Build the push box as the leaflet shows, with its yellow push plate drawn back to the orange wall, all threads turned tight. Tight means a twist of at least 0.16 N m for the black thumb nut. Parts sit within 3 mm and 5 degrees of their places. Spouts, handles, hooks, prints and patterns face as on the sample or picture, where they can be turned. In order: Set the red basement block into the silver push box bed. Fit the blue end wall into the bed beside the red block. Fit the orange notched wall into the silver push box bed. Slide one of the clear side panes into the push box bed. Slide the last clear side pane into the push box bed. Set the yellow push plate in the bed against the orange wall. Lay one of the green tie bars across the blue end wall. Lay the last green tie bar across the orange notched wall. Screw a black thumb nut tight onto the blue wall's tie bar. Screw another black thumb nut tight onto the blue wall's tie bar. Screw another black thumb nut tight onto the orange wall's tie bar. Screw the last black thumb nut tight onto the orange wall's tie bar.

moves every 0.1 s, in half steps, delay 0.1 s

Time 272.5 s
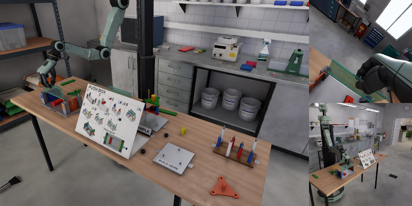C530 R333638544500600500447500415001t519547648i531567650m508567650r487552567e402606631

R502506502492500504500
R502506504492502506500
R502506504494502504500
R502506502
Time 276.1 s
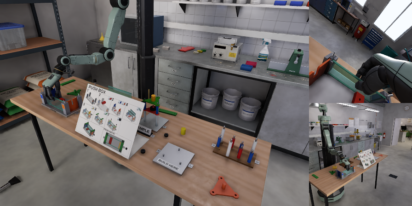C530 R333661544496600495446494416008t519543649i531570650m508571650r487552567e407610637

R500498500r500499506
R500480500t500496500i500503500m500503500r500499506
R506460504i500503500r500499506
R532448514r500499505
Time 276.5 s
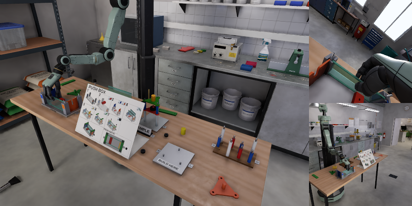C530 R333660544496600495446494416013t519540649i531572650m508572650r487550573e407610637

R562446524r500498505
R584458534r500499503
R594474538502500498500
R600484540
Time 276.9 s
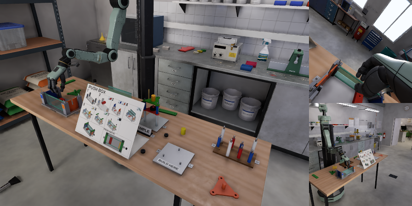C530 R348648550496600494446493416017t519538649i531574650m508574650r487548580e418615645

R600488540502498496500
R600490540
R600490540504500498500
R602490540504500498500
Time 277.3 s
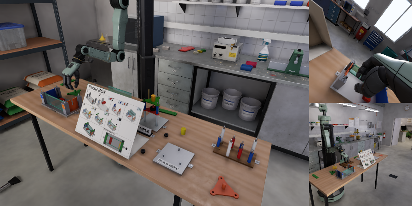C530 R367645557497600495447494416017t519538649i531574650m508574650r487548580e428617655

R602492540
R602494540502498496500
R600492540
R602494540
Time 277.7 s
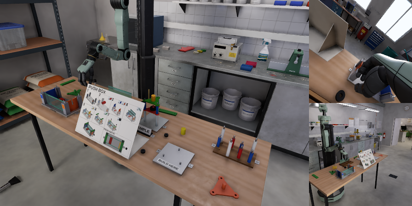C530 R392643568498600497447496416017t519538649i531574650m508574650r487548580e438618673

R602496538504500498500
R596496536
R590498532
R586502530502498496500
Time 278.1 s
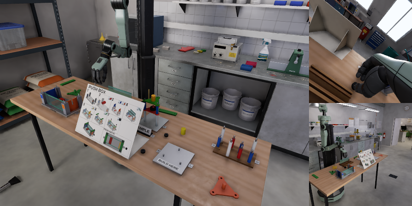C530 R412641575498600498446497416017t519538649i531574650m508574650r487548580e438617683

R582506528
R578514528
R574528524502500498500
R558540520
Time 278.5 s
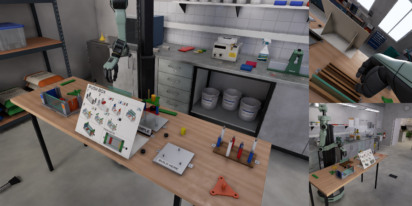C530 R432643582499600498447498415017t519538649i531574650m508574650r487548580e429615691

R530542510
R510534502
R502518500
hold
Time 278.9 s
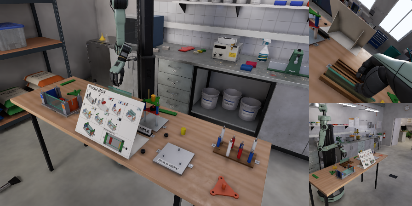C530 R438651584499600499447499415017t519538649i531574650m508574650r487548580e427614693

hold
hold
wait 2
R500518500502500498500
R500538500
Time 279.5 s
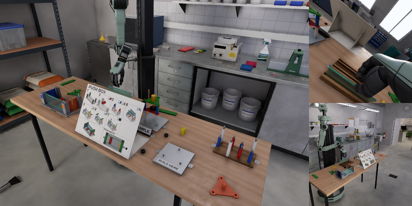C530 R438652584500600499447499415017t519538649i531574650m508574650r487548580e427614693

R500544500
R500542500
R500534500
R500524500
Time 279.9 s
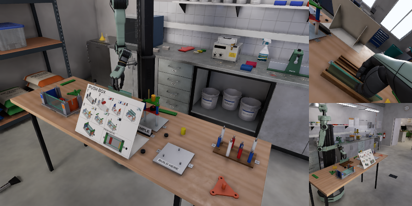C530 R438661584500600500447500415017t519538649i531574650m508574650r487548580e427614694

R500512500
hold
hold
Rt500502500i500499500m500498500
Rt500505500i500495500m500494500
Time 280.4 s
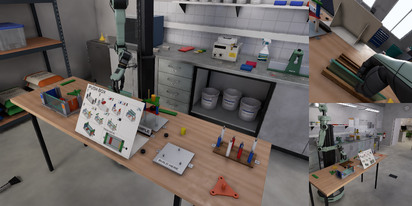C530 R438664584500600500447500415017t519538649i531574650m508574650r487548580e427614695

hold
Rt500505500i500495500m500494500
Rt500504500i500495500m500494500
Rt500504500i500495500m500494500
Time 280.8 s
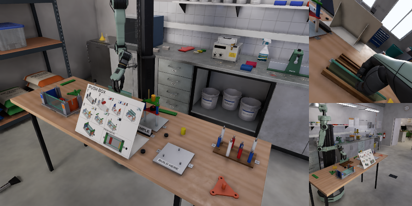C530 R438664584500600500447500415005t519544649i531568650m509567650r487548580e427614695

Rt500499500i500495500m500499499
Rt500503499i500499499m499498498
Rt501508498i499498499m499496498r500500498
Rt501513496i499497498m499494498r500500496
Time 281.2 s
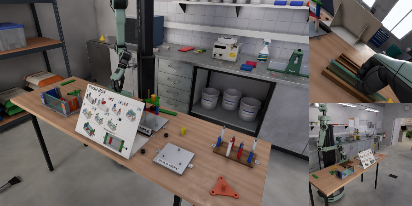C530 R438664584500600500447500415003t519544649i531566650m508565650r487548579e427614695

Rt501513496i499495498
Rm500493497r500500496
Rr500500497
Rr500500497
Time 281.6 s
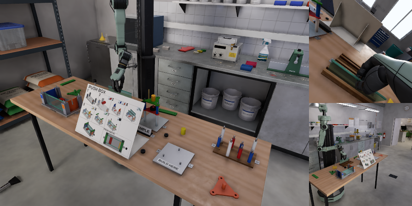C530 R438664584500600500447500415001t519545649i531566650m509565650r487548574e427614695

Rr500501497
R500498500
R500488500r500501497
R500474498
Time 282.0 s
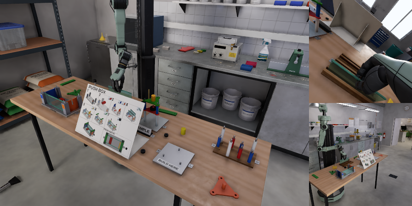C530 R438663584500600500447500415001t519545649i531565650m509565650r487549571e427614695

R492454498r500501497
R480440496
R456444490
R432456484r500501499
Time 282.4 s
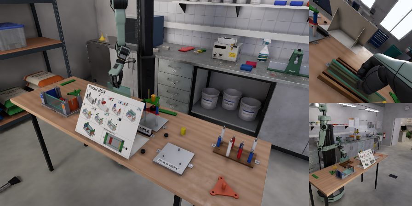C530 R433651583501600500447500415001t519545649i531566650m509565650r487550568e430614693

R422466482
R420472482
R418474482
R416474482
